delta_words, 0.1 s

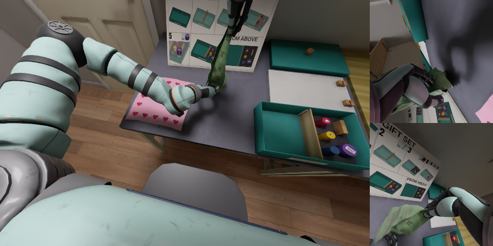R 120 214 371, 2 100 1, 76 -2 65, 0, tips 13 36 106, 18 43 106, 3 38 106. L 71 416 347, 8 53 85, -100 0 9, 32, tips 13 -17 104, 17 -62 105, 4 -62 106. Base. Head 13 54. Camera 490, -4 91 40, 100 5 0

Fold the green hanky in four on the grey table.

R right 0t501517494i499488495m501496498 L right 1 away 3 cw 7 close 11t500495500i500506500m500506500 B500500500
